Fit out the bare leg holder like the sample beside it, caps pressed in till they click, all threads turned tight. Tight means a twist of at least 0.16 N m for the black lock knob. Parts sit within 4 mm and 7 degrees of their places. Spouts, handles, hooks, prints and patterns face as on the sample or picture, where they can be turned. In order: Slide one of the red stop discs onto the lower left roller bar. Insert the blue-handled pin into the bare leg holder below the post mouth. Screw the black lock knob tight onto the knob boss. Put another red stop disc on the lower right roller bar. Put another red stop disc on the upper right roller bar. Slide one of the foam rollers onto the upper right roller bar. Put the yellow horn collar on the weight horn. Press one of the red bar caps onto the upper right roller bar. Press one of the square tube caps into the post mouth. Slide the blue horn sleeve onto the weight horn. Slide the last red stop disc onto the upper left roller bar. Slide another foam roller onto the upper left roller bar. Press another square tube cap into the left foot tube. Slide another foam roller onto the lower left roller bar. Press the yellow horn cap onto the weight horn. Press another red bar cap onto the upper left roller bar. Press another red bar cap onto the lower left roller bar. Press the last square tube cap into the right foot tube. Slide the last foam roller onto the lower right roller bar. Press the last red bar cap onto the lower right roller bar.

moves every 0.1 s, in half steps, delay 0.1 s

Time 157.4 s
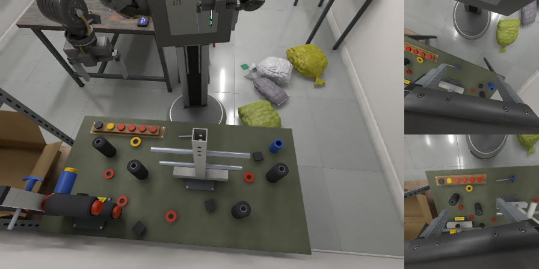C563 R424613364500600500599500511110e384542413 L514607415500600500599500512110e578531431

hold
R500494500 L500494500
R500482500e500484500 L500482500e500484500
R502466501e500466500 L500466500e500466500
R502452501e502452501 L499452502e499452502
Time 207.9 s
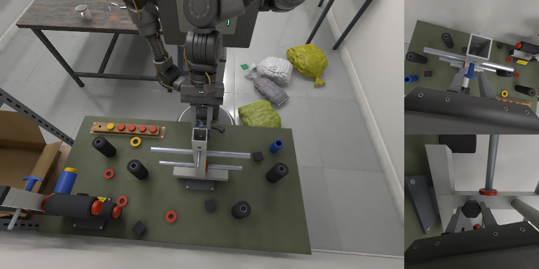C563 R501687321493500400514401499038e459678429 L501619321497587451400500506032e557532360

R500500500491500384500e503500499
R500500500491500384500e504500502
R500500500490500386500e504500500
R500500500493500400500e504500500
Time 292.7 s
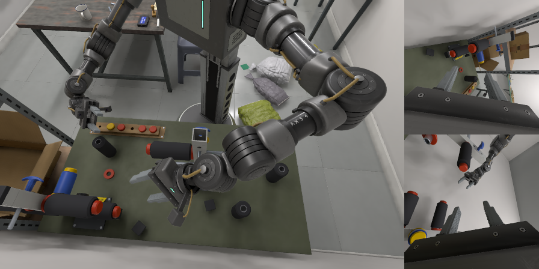C563 R409642337569461438528436571052e386644442 L464623274418557495450433555062e574574313

L575622464472520469500
L576624473473522470500
L576622483473524470500e493512497
L575624491474524468500e491520496
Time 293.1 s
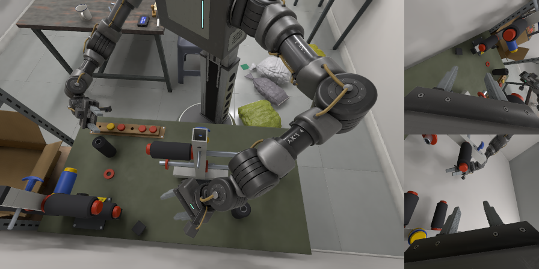C563 R409642337569461438528436571052e386644442 L479648268431572494448457574062e574578312

L574622500476526469500e495530496
L574624509479526468500e497542497
L574626519480528468500e498546499
L571624527482528469500
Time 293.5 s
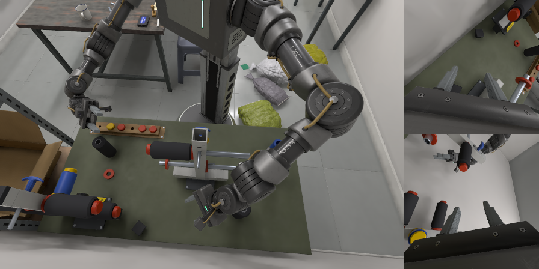C563 R409642337569461438528436571052e386644442 L494673268447585492456481588062e573583311

L564614533484528470500
L555598535487526473500e492540499
L540572529490518481500
L526546521494512487500
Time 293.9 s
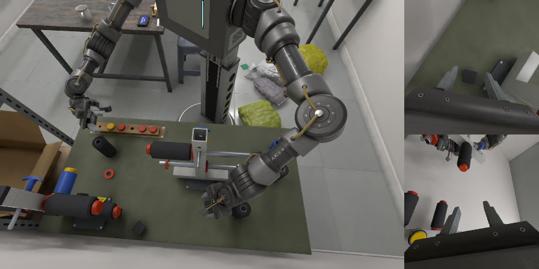C563 R409642337569461438528436571052e386644442 L507696275464593492472497596062e571592311

L513520512
L503506503
hold
hold
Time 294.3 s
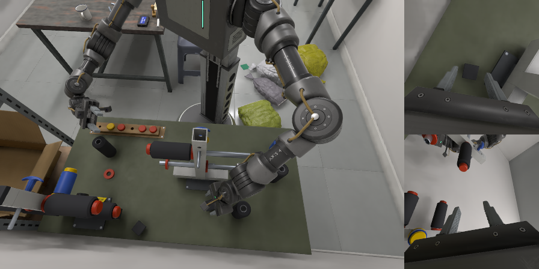C563 R409642337569461438528436571052e386644442 L509700276467594492475500597062e571594311

L499500502
L499506502
L499518502
L497532501
L499546502
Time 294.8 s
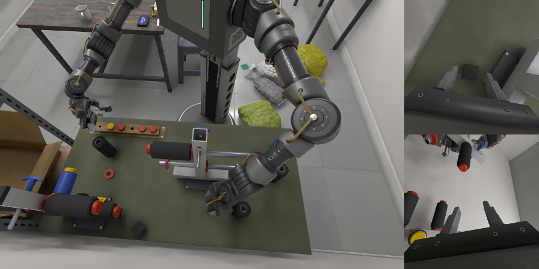C563 R409642337569461438528436571052e386644442 L509701277467594492475500597062e570595311

L499546502
L500536500
L498520499
L500508500
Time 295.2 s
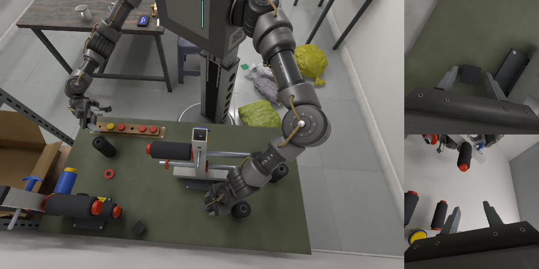C563 R409642337569461438528436571052e386644442 L509710277467594492475500597062e567601311

hold
L500500500
hold
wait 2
L501498498
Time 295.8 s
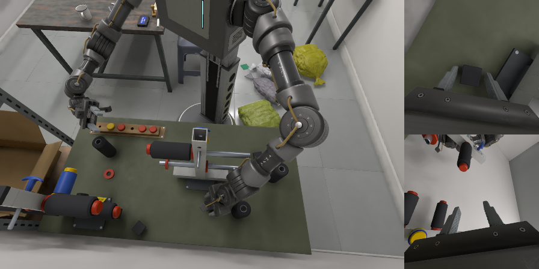C563 R409642337569461438528436571052e386644442 L509711277467594492475500597062e567602311

hold
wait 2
L500500500500500500460
L500500500500500500460
L500500500500500500460
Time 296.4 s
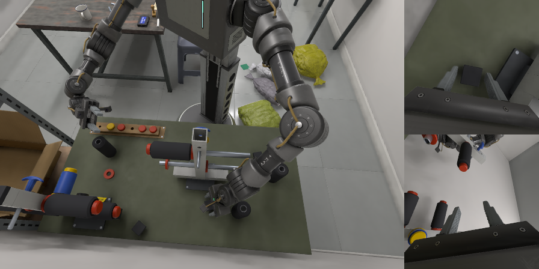C563 R409642337569461438528436571052e386644442 L509711276467594492475500597062e567602311

L500500500498500499460
L500500500498500499460
L499500502500500500490
L500494500502500501490
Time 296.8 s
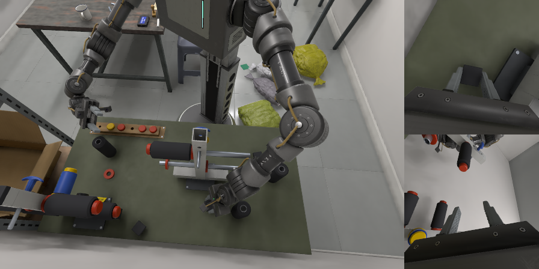C563 R409642337569461438528436571052e386644442 L509711276467594491475501597041e567602311

L500482500500500500490
L500460496
L497434490
L492408482
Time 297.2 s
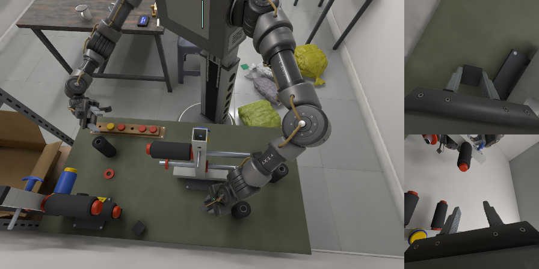C563 R409642337569461438528436571052e386644442 L509708276467594491475500597041e568600311

L489388474502502501500
L487376469500504500500e507428499
L486370471501506498500
L485366474501506498500
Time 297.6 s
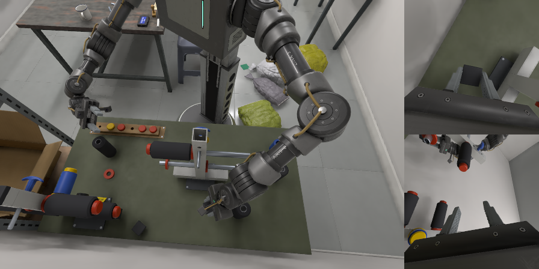C563 R409642337569461438528436571052e386644442 L507687271466594491476500597041e571588311

L485366483501508498500
L486366492500508500500
L486364498500508500500
L488366508501508498500
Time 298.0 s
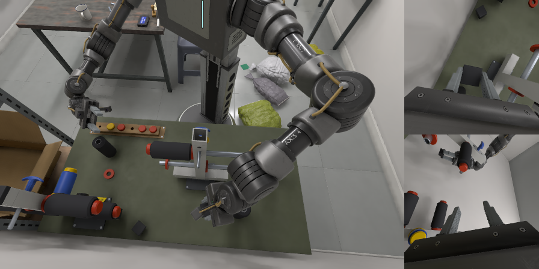C563 R409642337569461438528436571052e386644442 L504659267466594493481500598041e572574312

L486366518501510498500e494426515
L487368532500512500500
L489372543500512500500
L490378556501512498500
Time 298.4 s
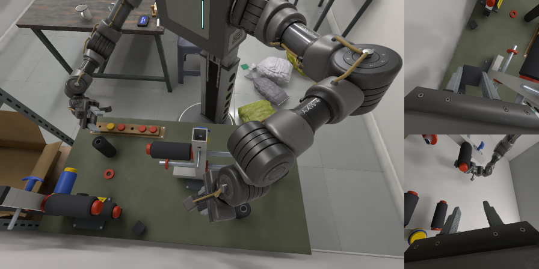C563 R409642337569461438528436571052e386644442 L502632271466594495487501599041e572560315

L490384567503512499500
L490396582502514501500e516440530
L492414600502514501500e525444534
L496438611500514500500e529460529
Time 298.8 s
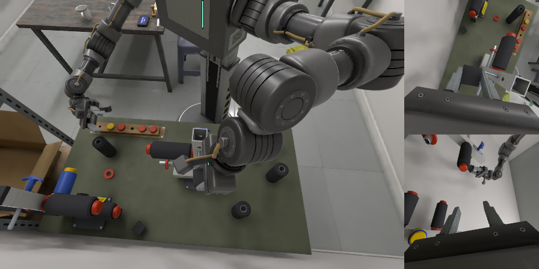C563 R409642337569461438528436571052e386644442 L500609283466594498495500600041e574549320

L498462611500514500500e530480521
L499486592502512501500e525484519
L499500566503510499500e518488514
L499506539e510496506
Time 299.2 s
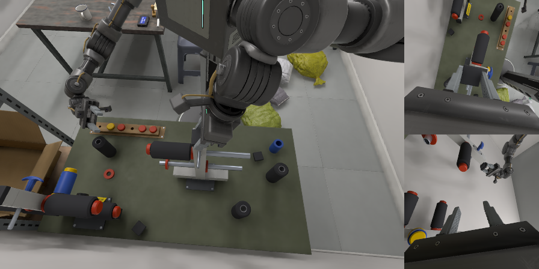C563 R409642338569461439528436572052e386644442 L499600304466594500504501600041e581543325

L498504516e504500502
L498502506
hold
hold
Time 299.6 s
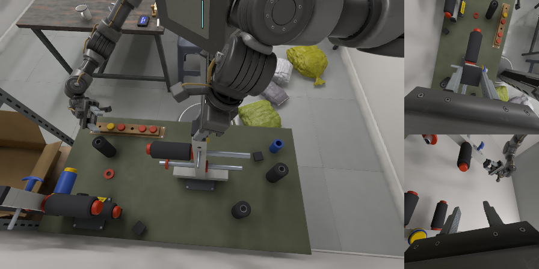C563 R409642337569461438528436571052e386644442 L499600309466594502507500600041e582542326

L500504500
L500508500502502501500
L500514500
L500520500
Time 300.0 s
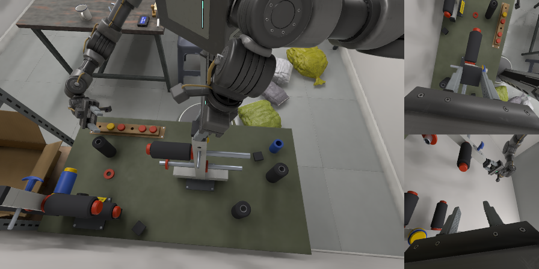C563 R409642337569461438528436571052e386644442 L499602309466594503507499600041e582542326

L500526500
L499530502
L500532500
L500532500
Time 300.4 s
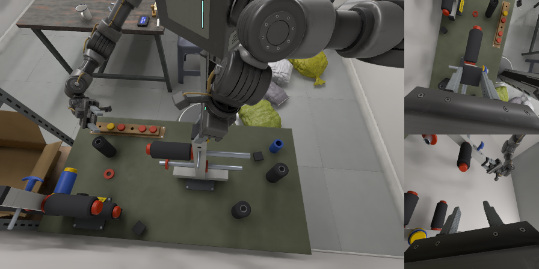C563 R409642337569461438528436571052e386644442 L499607310466594503507499600041e582545325

L500530500
L501536498
hold
hold
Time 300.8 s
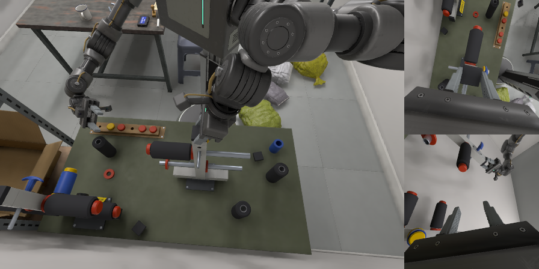C563 R410641338569461439528436572052e386644442 L499608310464593502507501600041e583547324

L503536499
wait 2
L503516499
L503500499
L500496500
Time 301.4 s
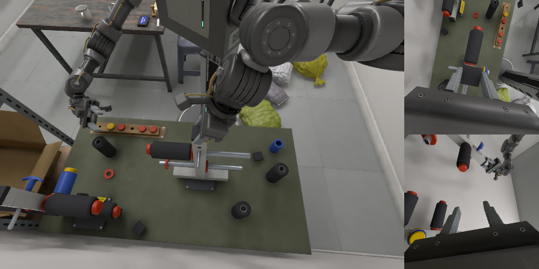C563 R409642338569461439528436572052e386644442 L499608310464593502507501600041e583547324

hold
hold
hold
hold
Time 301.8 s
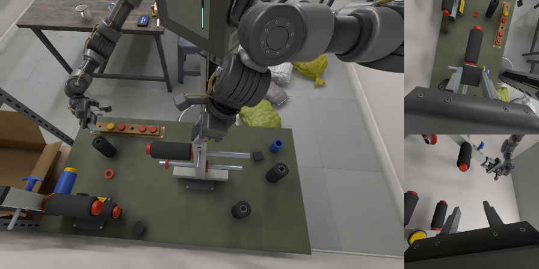C563 R409641337569461438528436571052e386644442 L499608310465594502507500600041e583547324

L502496501501500498515
hold
hold
hold
L500500500
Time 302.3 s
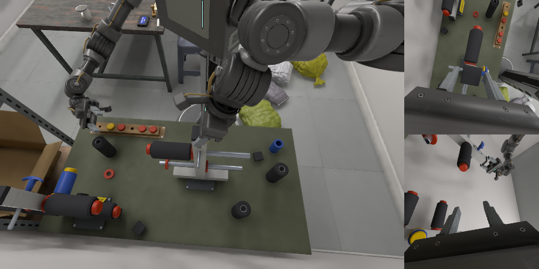C563 R409642337569461438528436571052e386644442 L499607310465594503507500600056e583547324

hold
L500496500
L504486500e501488507
L512472503502500501513
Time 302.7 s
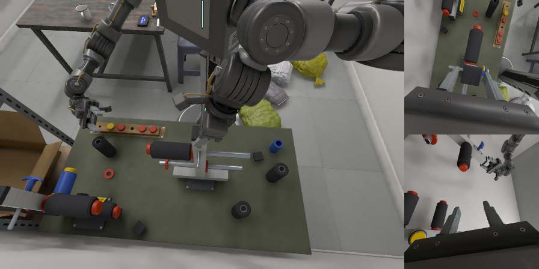C563 R409642337569461438528436571052e386644442 L499607309466594503507500600056e582546324

L524460510501502503500
L542464519504506506500
L563482530506510511500
L579514539509512515500
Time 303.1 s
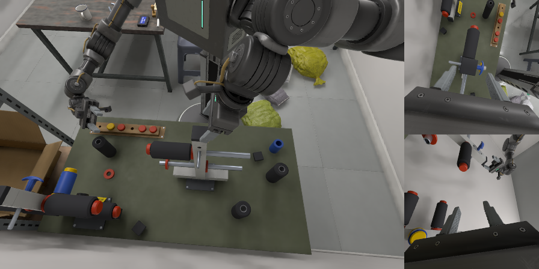C563 R409642337569461438528436571052e386644442 L505600312463593505510498599069e587545327

L589550542508514516500
L588578544510516517500
L582594542510516519500
L577602540510516519500
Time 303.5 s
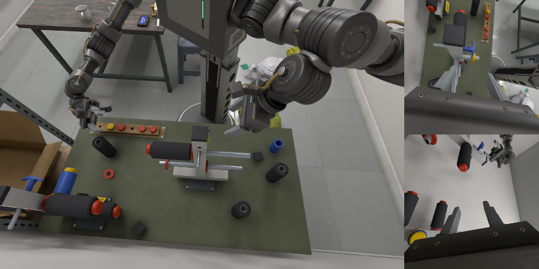C563 R410642337569461438528436571052e386644442 L522611321453587515520494598069e607565332

L574606536510514519500e570638563
L576608537510514519500e566608576
L576606535510514519500e563568588
L577606533509514521500e559532589
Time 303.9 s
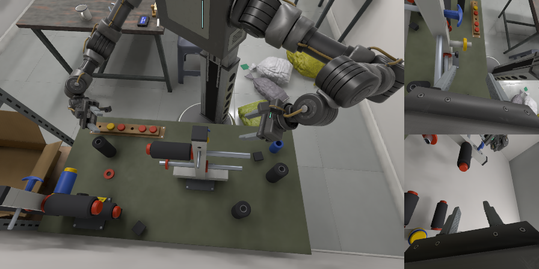C563 R409642337569461438528436571052e386644442 L537632328443578526531492595069e622593344

L575604533507514520500e549500580
L576604531507514520500e535480562
L579604530507512520500e523478539
L569590526506510517500
